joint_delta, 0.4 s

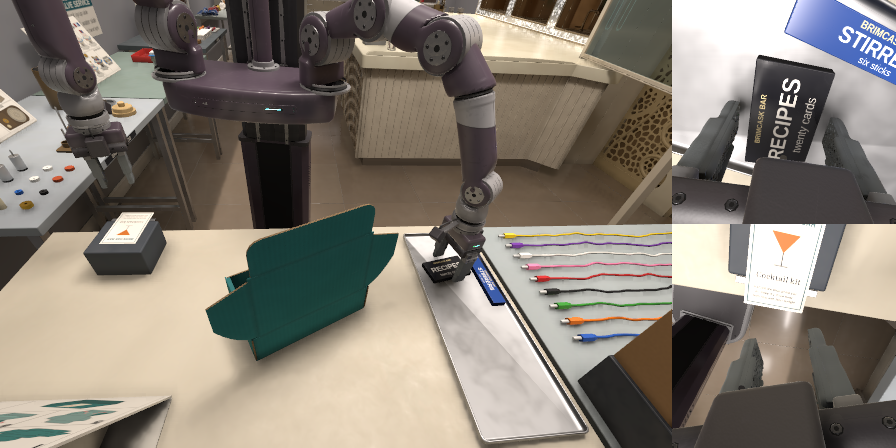R joints 16 30 18 130 -4 3 -42, 316 -260 174, -1 0 -100, 50 -86 0, 42. L joints 51 66 23 67 0 25 61, 346 537 28, 0 -1 -100, 92 38 0, 76. Torso joints 825. Base. Camera 895 264 581, -77 -2 -64, -7 100 6

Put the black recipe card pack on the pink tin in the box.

R500500500500499500501500 L499512500491499495501500 B500500500
